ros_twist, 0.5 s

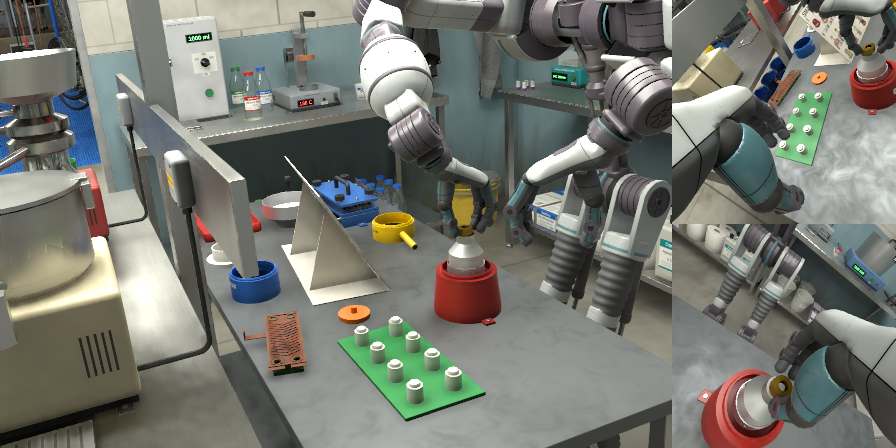R 502 180 196, -2 2 -100, -100 2 2, 34, tips 22 30 153, 33 85 154, 9 86 154. L 569 540 304, 1 0 -100, -65 76 -1, 69, tips 21 -13 153, 34 -102 155, 9 -103 155. Base. Camera 1266 1348 716, -35 -88 -34, -91 40 -9

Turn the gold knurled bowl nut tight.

right_twist: {linear: {x: 0.000, y: 0.002, z: 0.001}, angular: {x: 0.02, y: -0.01, z: 1.76}}
right_gripper: {position: 0.034}
right_thumb: {thumb_x: 0.000, thumb_y: 0.000, thumb_z: 0.000}
right_index: {index_x: 0.000, index_y: 0.000, index_z: 0.000}
right_middle: {middle_x: 0.000, middle_y: 0.000, middle_z: 0.000}
left_twist: {linear: {x: 0.000, y: 0.000, z: 0.000}, angular: {x: 0.00, y: 0.00, z: 0.00}}
left_gripper: {position: 0.070}
left_thumb: {thumb_x: 0.000, thumb_y: 0.000, thumb_z: 0.000}
left_index: {index_x: 0.000, index_y: 0.000, index_z: 0.000}
left_middle: {middle_x: 0.000, middle_y: 0.000, middle_z: 0.000}
cmd_vel: {linear: {x: 0.000, y: 0.000}, angular: {z: 0.000}}
